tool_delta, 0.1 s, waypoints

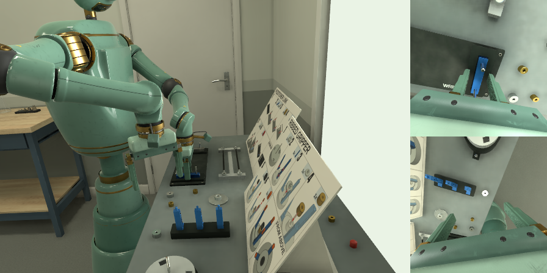R -149 338 661, 0 100 0, -89 0 -46, 110. L -101 479 959, 0 100 0, -4 0 -100, 40. Base. Camera 508, -3 33 94, 100 8 0

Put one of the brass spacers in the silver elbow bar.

R496498505500500499500 L500500496500500500500 B500500500
